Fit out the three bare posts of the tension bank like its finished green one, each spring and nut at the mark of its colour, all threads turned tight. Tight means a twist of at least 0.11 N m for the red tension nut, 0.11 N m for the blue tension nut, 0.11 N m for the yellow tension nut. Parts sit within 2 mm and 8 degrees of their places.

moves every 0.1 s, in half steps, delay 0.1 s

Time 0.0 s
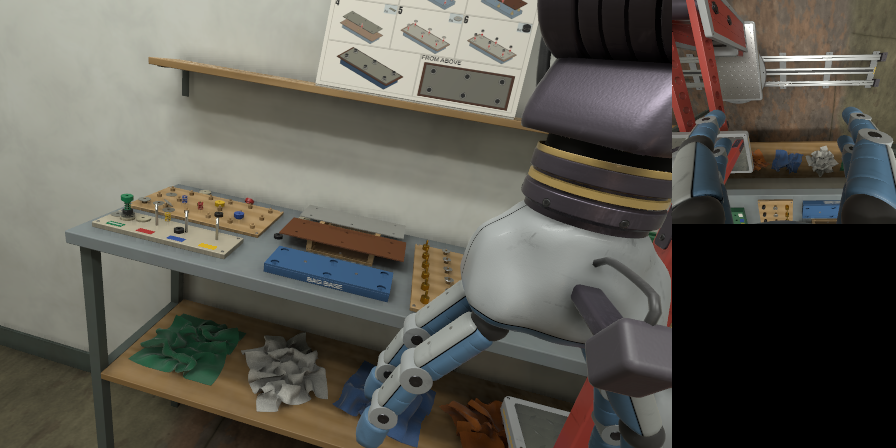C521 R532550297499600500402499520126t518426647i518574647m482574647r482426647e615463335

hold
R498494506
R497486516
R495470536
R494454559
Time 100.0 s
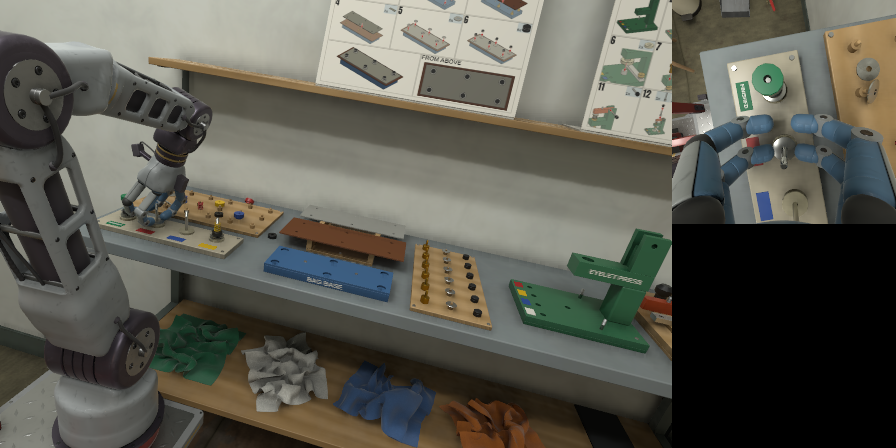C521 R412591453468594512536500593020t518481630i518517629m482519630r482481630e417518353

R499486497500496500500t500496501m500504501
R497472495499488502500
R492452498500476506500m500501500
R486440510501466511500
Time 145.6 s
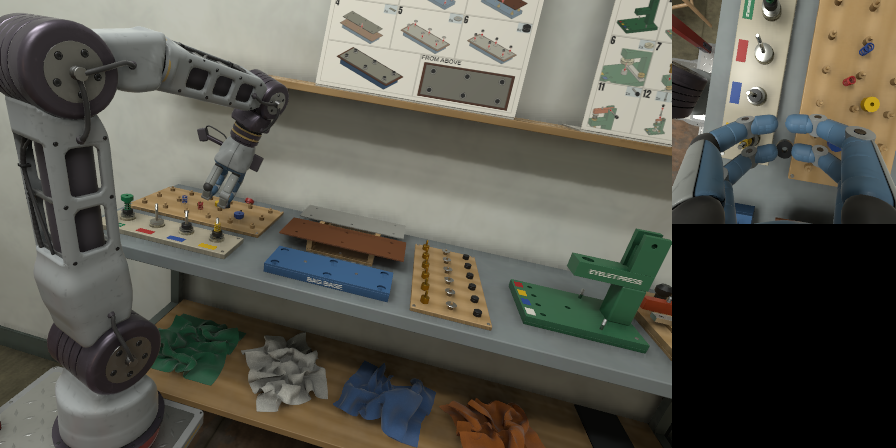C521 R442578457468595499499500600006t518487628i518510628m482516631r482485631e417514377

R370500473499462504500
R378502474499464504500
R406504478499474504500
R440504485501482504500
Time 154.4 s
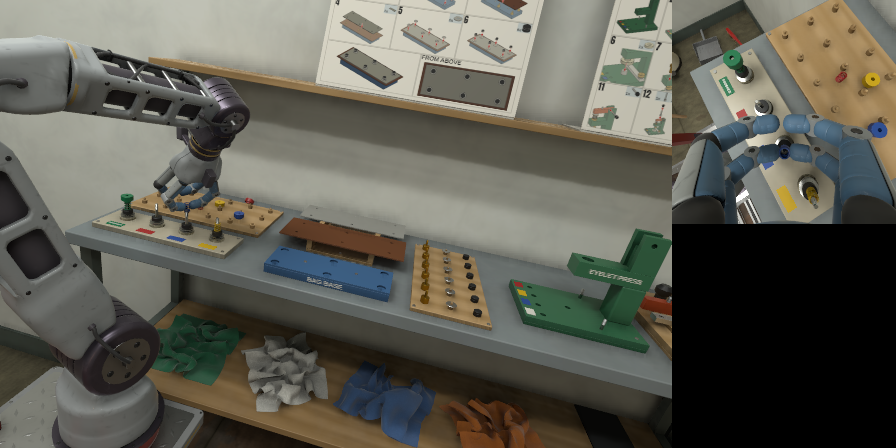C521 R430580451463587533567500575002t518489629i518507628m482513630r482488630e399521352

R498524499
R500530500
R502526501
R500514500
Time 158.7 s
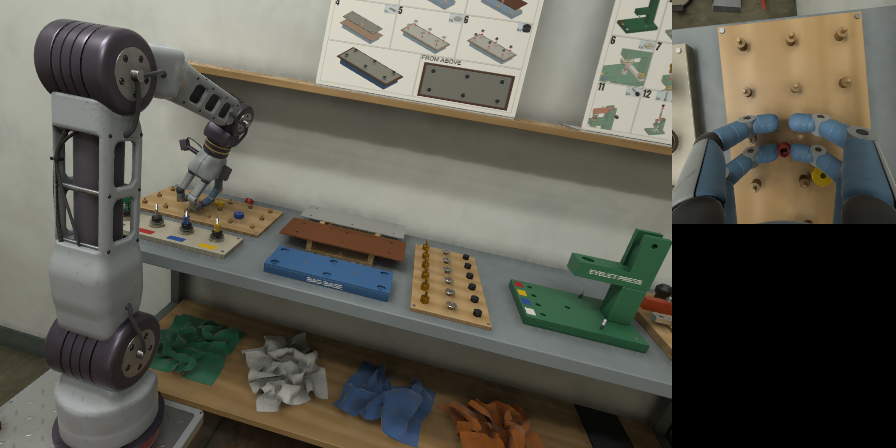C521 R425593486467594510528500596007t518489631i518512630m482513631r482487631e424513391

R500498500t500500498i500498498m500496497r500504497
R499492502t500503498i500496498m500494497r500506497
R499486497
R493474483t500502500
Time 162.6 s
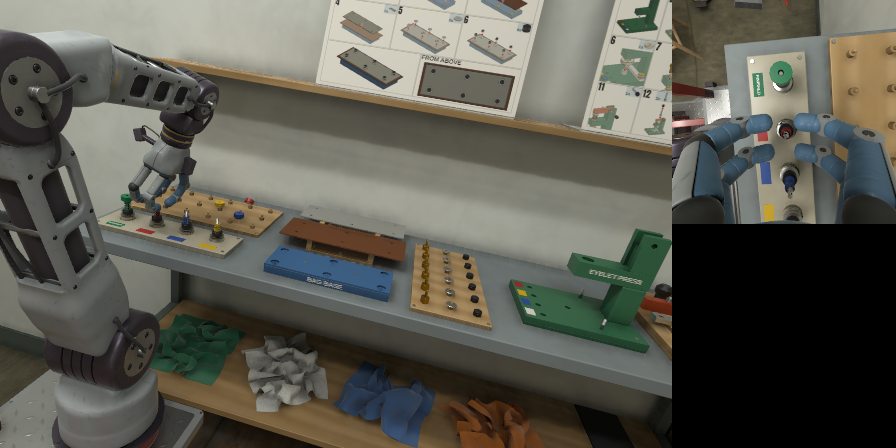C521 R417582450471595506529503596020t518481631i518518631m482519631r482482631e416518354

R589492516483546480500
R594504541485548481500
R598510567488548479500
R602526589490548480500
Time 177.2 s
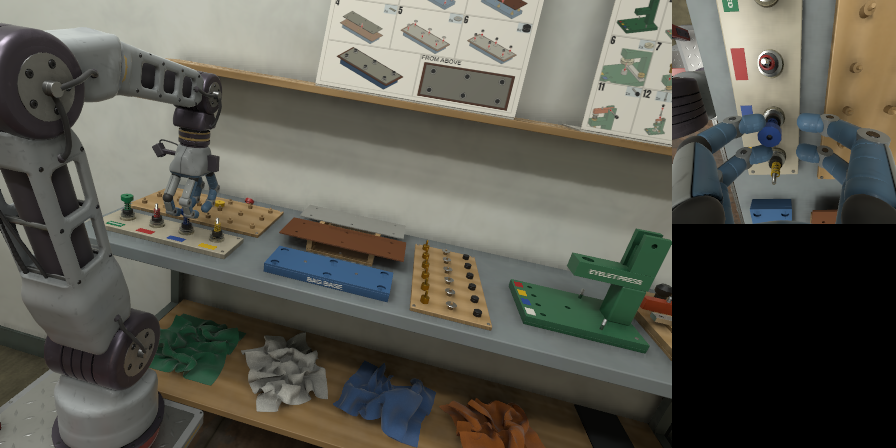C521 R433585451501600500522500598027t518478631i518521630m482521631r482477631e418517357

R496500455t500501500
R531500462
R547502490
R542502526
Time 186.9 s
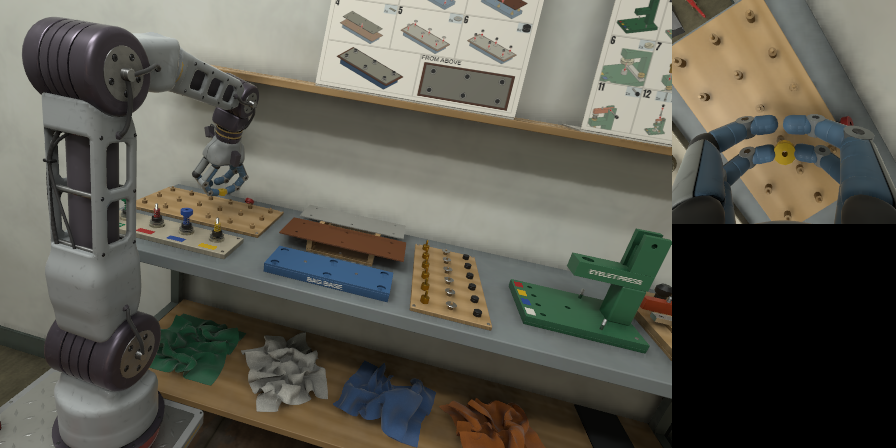C521 R438581488484597520558493581004t518487628i518507626m482518630r482483630e422513385

R516490436491412482500
R517498434488412484500m500496500
R517500434487412487500m500495499r500504500
R515500433488412492500m500494498r500505499
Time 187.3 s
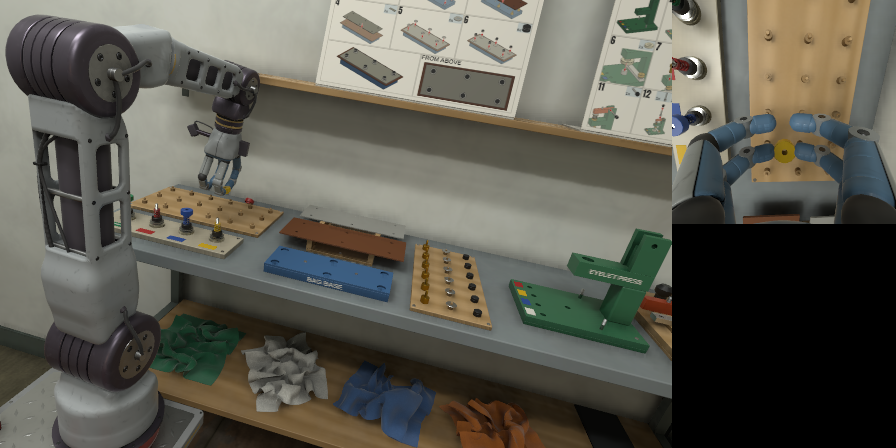C521 R441579476488599507507494600013t518485630i518514631m482518632r482482632e421513382

R516500436487412496500
R514500435486412498500r500506498
R516500436483412501500m500494497r500506497
R517500434482412503500m500493497r500507497
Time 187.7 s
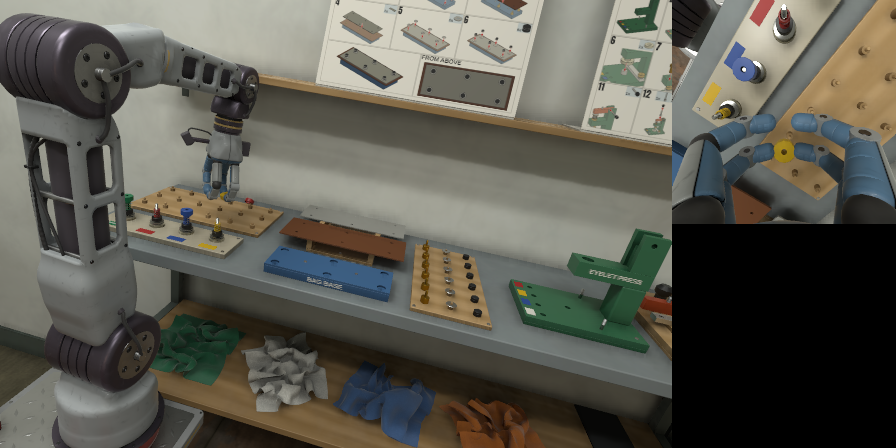C521 R445579463493599492448503585014t518485631i518515631m482517632r482482632e420514378

R516502436483412507500
R514500435482414511500m500492496r500508496
R516500438481416515500
R515502442481422515500
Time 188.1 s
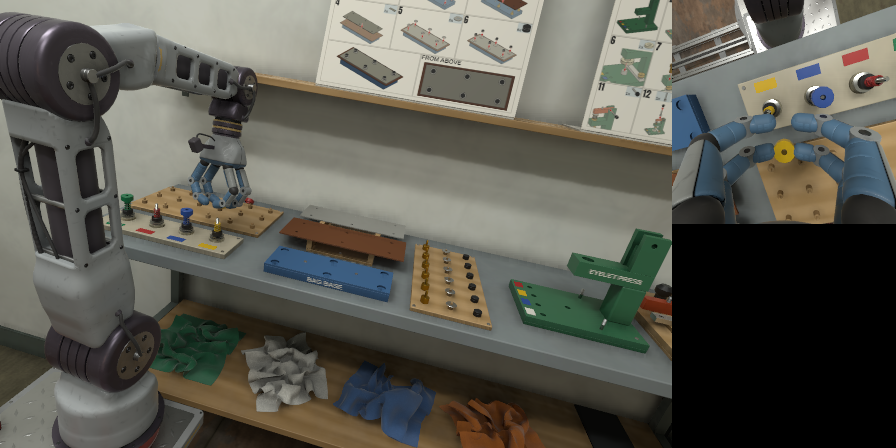C521 R448579449498597478408507539014t518485631i518515631m482517632r482482632e418514374

R510502455486442512500m500492496r500509496
R505504470489462509500m500491495r500509495
R504502487494482504500
Rr500510495
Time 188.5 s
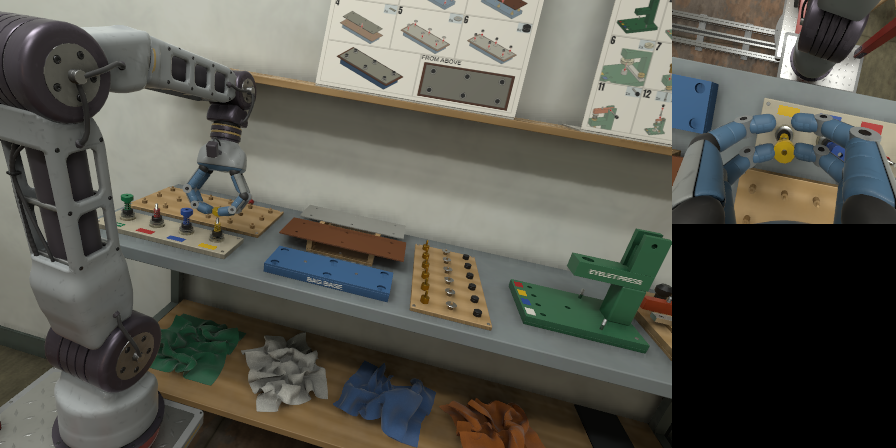C521 R451579439502594466400500495014t518485631i518515631m482517631r482483631e417514372

Rm500490495r500510495
hold
hold
R500504500m500489495r500511495
R501508498
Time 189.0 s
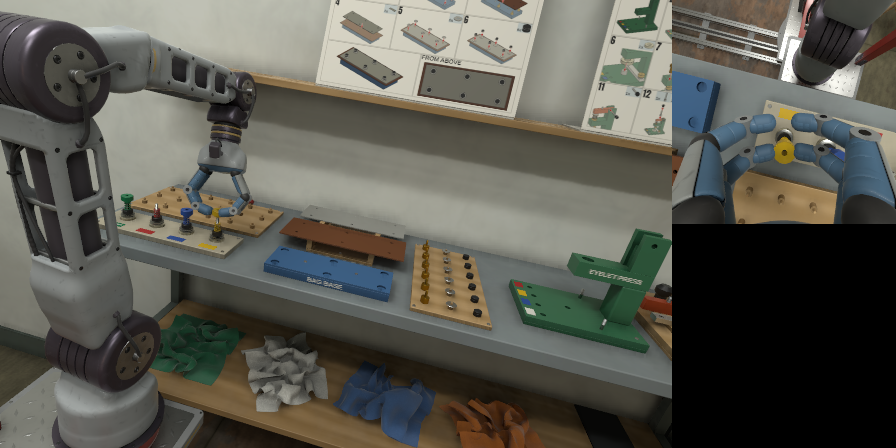C521 R451579439502594466400500495014t518485631i518515631m482517631r482483631e417514372

R501510498m500489494r500511494
R500510500m500488494r500512494
R499510502
R500508500500498500500r500512494
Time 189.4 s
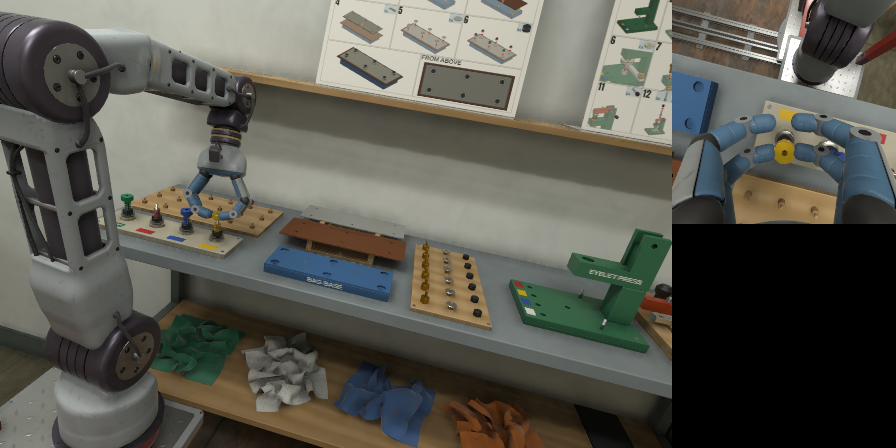C521 R451581438502594466400500495014t518485631i518515631m482517631r482483631e417514372

R500506500
R500504500m500487493r500513494
hold
Rm500487493
Rm500486493
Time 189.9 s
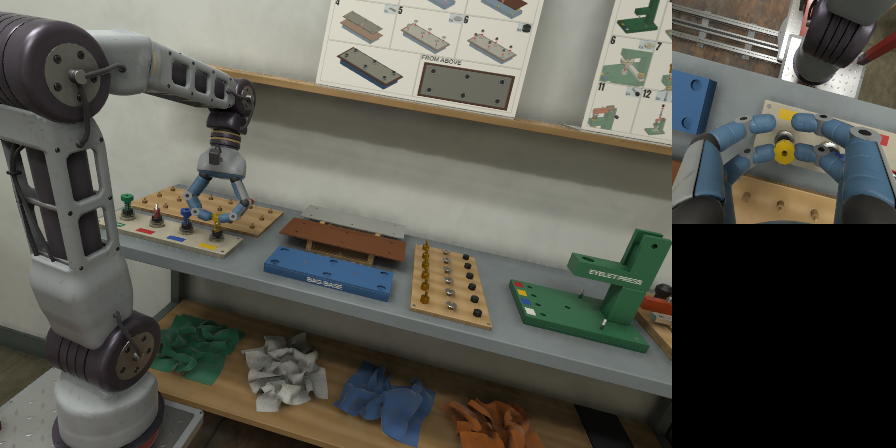C521 R451582438502594466400500494014t518485631i518515631m482517631r482483631e417514372

Rr500514494
hold
Rt500496500i500504500m500490494r500510495
Rt500492500i500507500m500494494r500506495
R500500500t500492500i500508499m500497494r500503495
Ri500506500m500498495r500502496
Rm500499497r500501497
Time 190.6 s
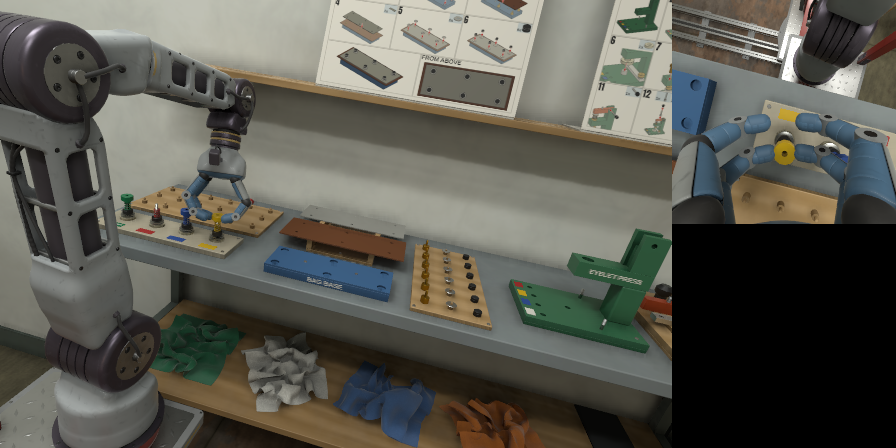C521 R451583438502594466400500494028t518478631i518522630m482518628r482482629e417514372

Rt500499500m500500498r500500498
Rm500501499r500499499
Rm500501500r500498500
R499490504503496503500m500502501r500497501
R498476508509486505500m500503503r500497502
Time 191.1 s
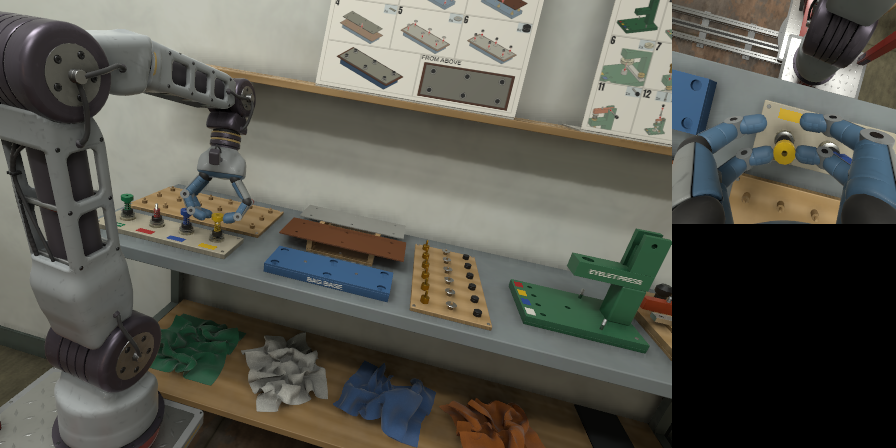C521 R451582439502594467400499493032t518476631i518524631m482519627r482480628e417514372

R494462513518466510500m500504503r500496503
R489456522529444515500
R487464527537432516500m500502501
R489488528538432512500
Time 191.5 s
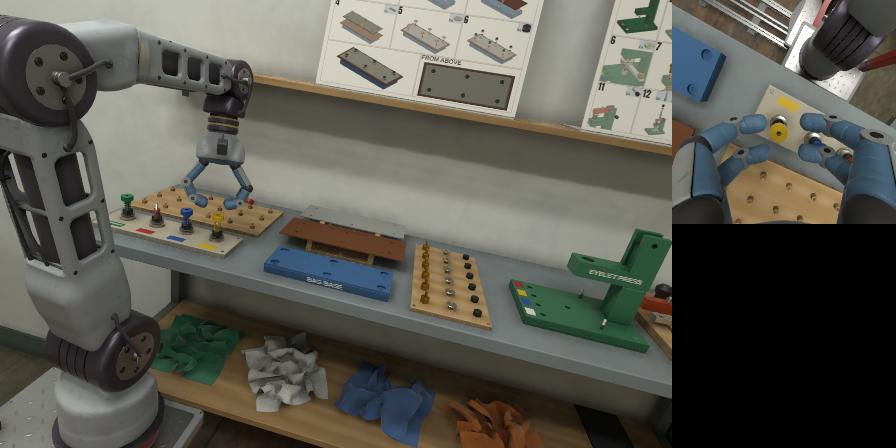C521 R449575442501598481406495465032t518476631i518524631m482523630r482477630e416515367

R491516522531446508500
R494542513520466504500
R498548506510484501500
R499542502
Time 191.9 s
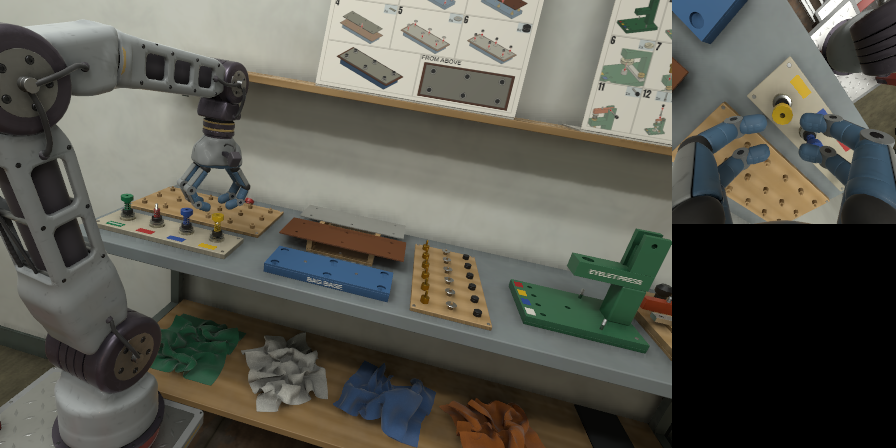C521 R448581447500600499424499436032t518476631i518524631m482523630r482476631e412517360

R500526500
R500512500500500500500
hold
hold
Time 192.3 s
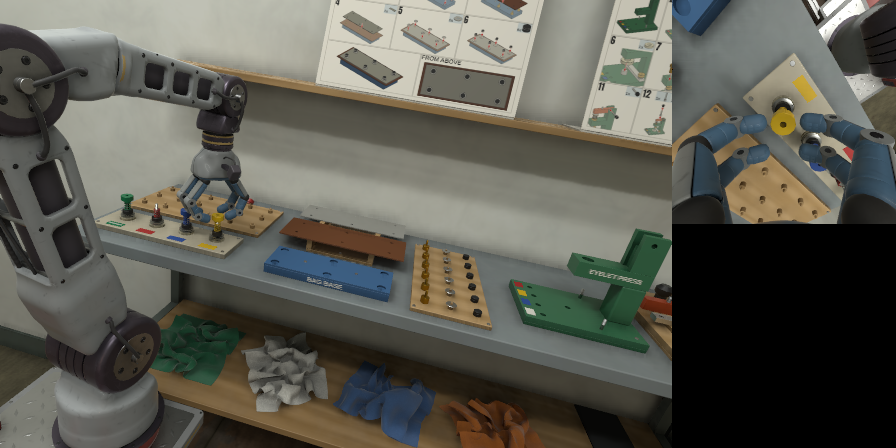C521 R448584447500600500424500435032t518476631i518524631m482523630r482476631e412517360

hold
R500498500t500504500i500496500m500497501r500504500
Rt500506500i500495500m500495501r500505500
Ri500495500m500495500r500505500
Ri500495500m500495500r500505500
R500502500t500499500i500495500m500494500r500505500
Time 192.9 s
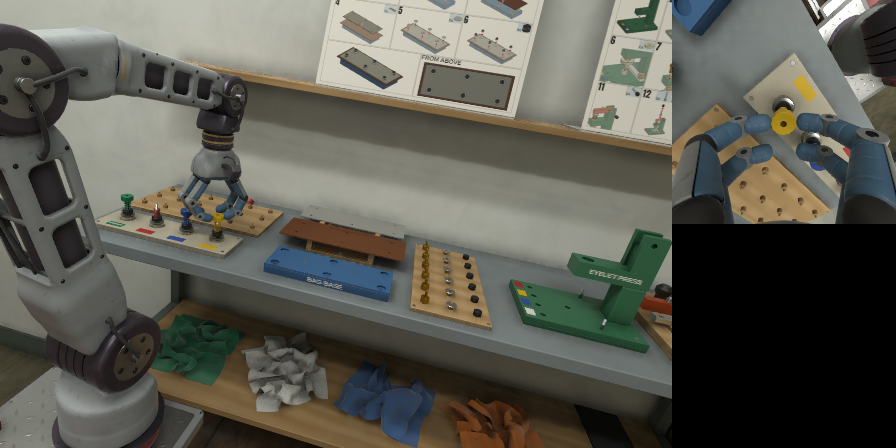C521 R448584447500600500424500435023t518481631i518520631m482520631r482480631e412517360

R499502502500508500500t500499499i500497499m500498499r500502499
R505502504500546500500t500503497i500492496m500493496r500507496
R512500508500588500500t500508495i500487492m500489492r500511493
R517500507498612499500t500509496i500486492m500488493r500512493
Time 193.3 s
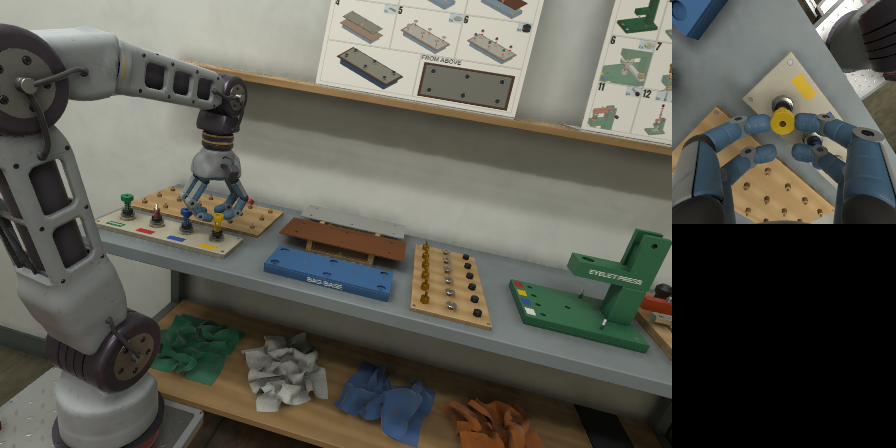C521 R448584447500600500417500445020t518481630i518517630m482515630r482485630e412517360

R518500504498618499500t500510496i500484492m500489495r500511495
R519500500498618499500t500511496i500483492m500494498r500507498
R518498495500618500500m500494499
R517500493498618499500t500510496i500485493m500495499r500505499
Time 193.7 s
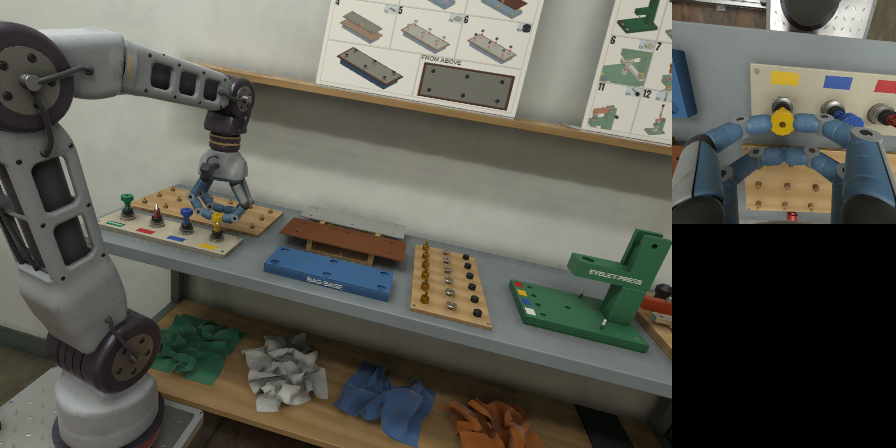C521 R452584448500600500405500531017t518483630i518516630m482506626r482493626e411516363

R514500488498620499500t500508496i500487494m500497499r500503499
R511500487498620499500t500506497i500490495m500500501r500500501
R507500483500618500500t500505498i500492497m500502501r500498501
R506500483500618500500t500504499i500494498m500504502r500496502
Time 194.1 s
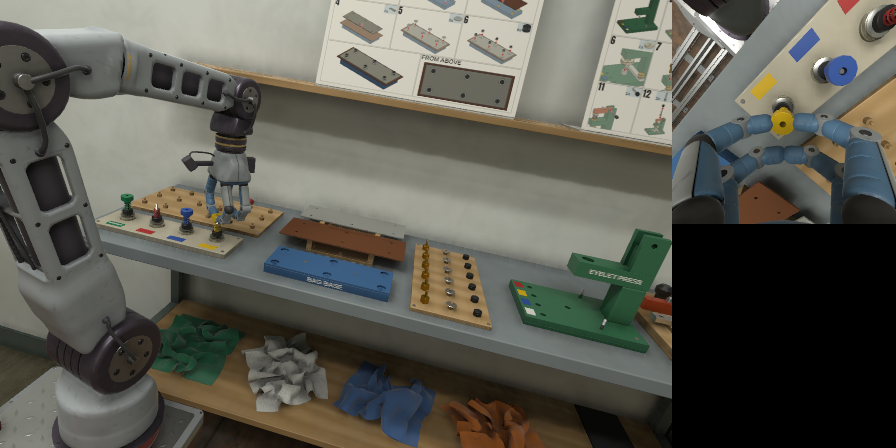C521 R455584446500600500460500591018t518482631i518516631m482507627r482493627e410517362

R501500484498612499500t500503499i500495498m500504502r500496502
R499502489498574499500i500496498m500504502r500496502
R499502496t500503498r500497501
Rm500502501
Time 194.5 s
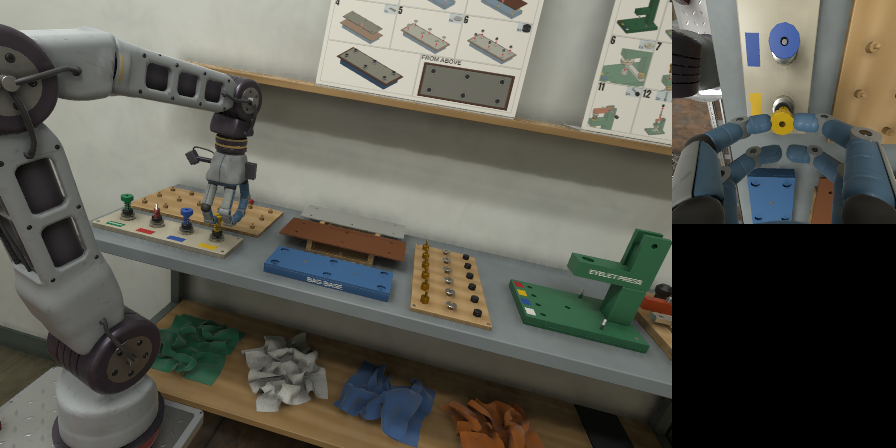C521 R455584443500600500520500598019t518482631i518516631m482510629r482489629e408517361

Ri500495498m500500499r500500499
Rt500505498i500492497m500498499r500503499
Rt500502499i500496498m500499499r500501499
R497500501t500500501i500500501m500500501r500499501
R492500512t500499500i500501500m500502501
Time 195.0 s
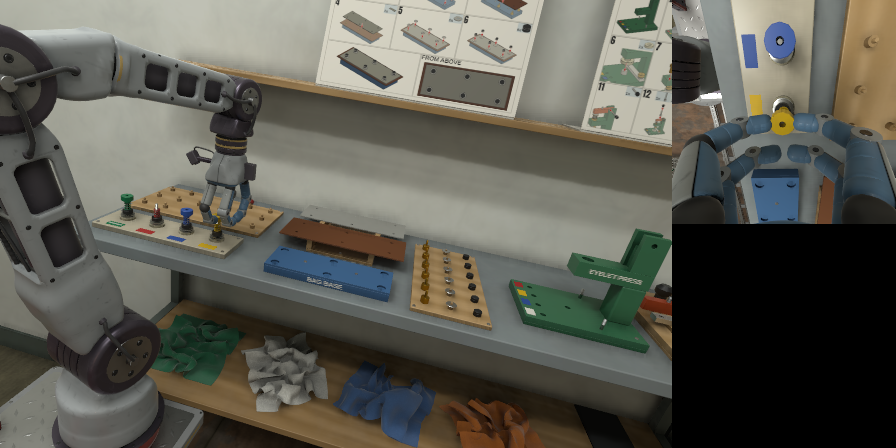C521 R455584443500600500521500598019t518481631i518516631m482510629r482489629e408517361

R485502533t500499500i500501500r500497501
R472502535t500500499i500502499m500503500
R456502513t500502499i500502500r500497500
R459500478t500499499i500505500m500505500r500495500
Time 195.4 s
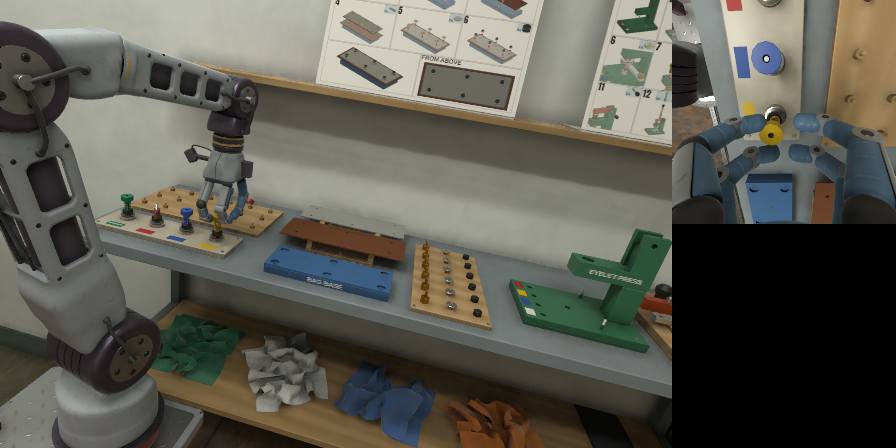C521 R451584447500600500521500598023t518478631i518518631m482513630r482486630e412517361

R471500453t500498499i500503500r500494500
R497500457r500494500
R540500475i500501500
R546502506m500493497r500499500
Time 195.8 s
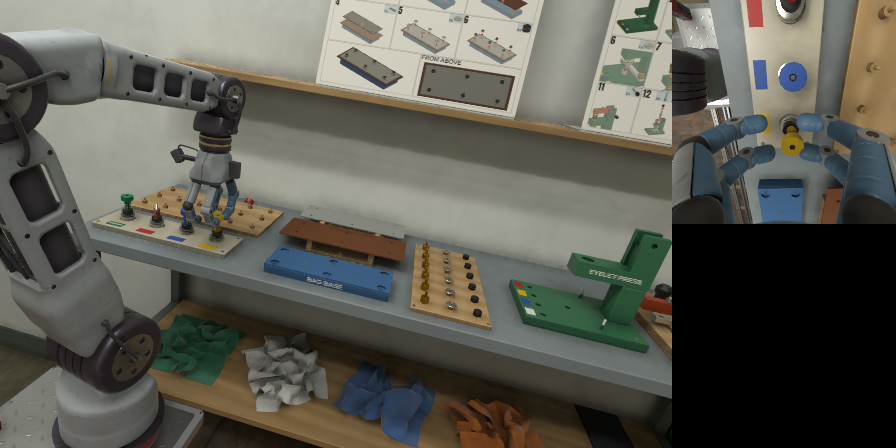C521 R449584440500600500521500598028t518477630i518521631m482522631r482481629e407518357

R530502539m500497499
R497502547t500500501i500497499m500499500r500501500
R464500535t500501501m500503501r500499501
R452500506
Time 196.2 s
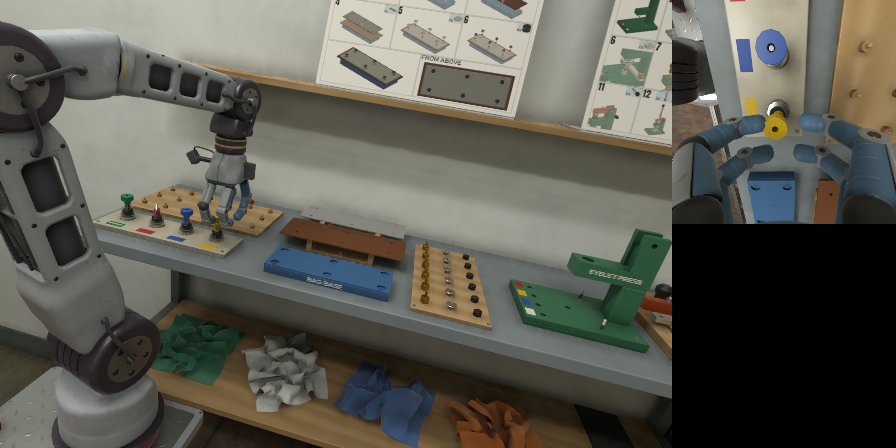C521 R453584447500600499521501598032t518473631i518522631m482517629r482481629e411516362

R460500468t500503499
R481500454
R522500457
R546502481
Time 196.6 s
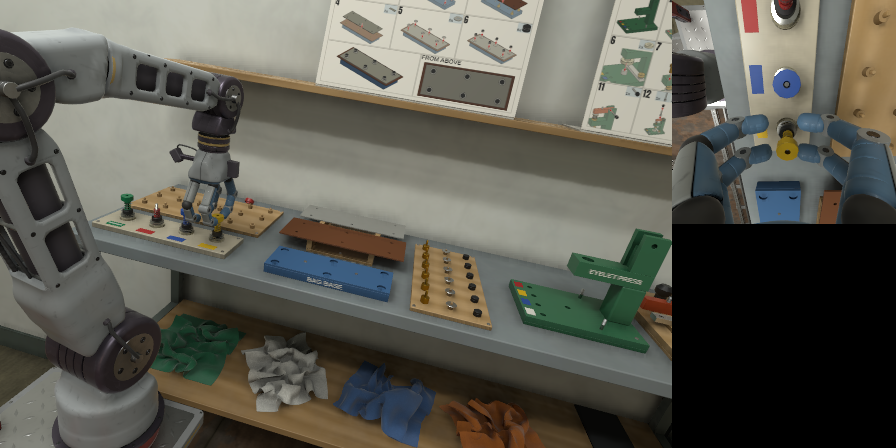C521 R447584442500600500521500598027t518478630i518521631m482524631r482479631e409518356

R547502517500502500500m500495498
R526502542m500498499
R489502549m500499500
R459498529
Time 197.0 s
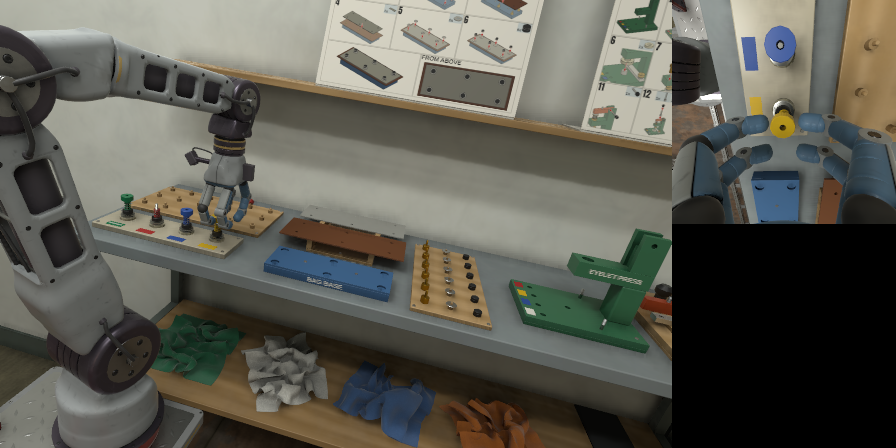C521 R454584444500600500522500598029t518477631i518522631m482520630r482480631e409517362

R451500497t500506499
R465500464
R495500450t500501500
R531500462m500501500
